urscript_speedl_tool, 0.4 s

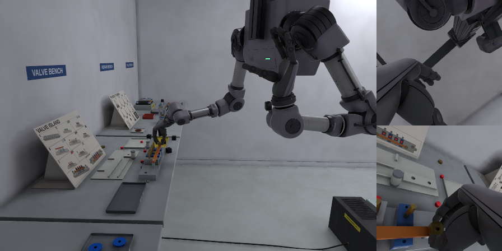R -158 459 1456, 0 100 0, -84 0 54, 19, tips 15 29 124, 22 63 126, 5 63 126, -12 42 56, -28 40 51. L 196 -28 750, -78 -62 -4, -62 78 -4, 96, tips 15 12 123, 26 -105 124, 5 -106 125, -16 -106 122, -40 -102 103. Base. Camera 545, 0 24 97, 100 -1 0

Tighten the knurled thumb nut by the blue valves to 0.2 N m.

speedl(in_tool([0.000, 0.000, 0.000, 0.01, 0.01, 2.00]), a=5) # right
rq_move(243) # right
set_thumb([0.000, 0.000, 0.000]) # right
set_index([0.000, 0.000, 0.000]) # right
set_middle([0.000, 0.000, 0.000]) # right
set_ring([0.000, 0.000, 0.000]) # right
set_little([0.000, 0.000, 0.000]) # right
speedl(in_tool([0.000, 0.000, 0.000, 0.00, 0.00, 0.00]), a=5) # left
rq_move(0) # left
set_thumb([0.000, 0.000, 0.000]) # left
set_index([0.000, 0.000, 0.000]) # left
set_middle([0.000, 0.000, 0.000]) # left
set_ring([0.000, 0.000, 0.000]) # left
set_little([0.000, 0.000, 0.000]) # left
set_base([0.000, 0.000, 0.000])
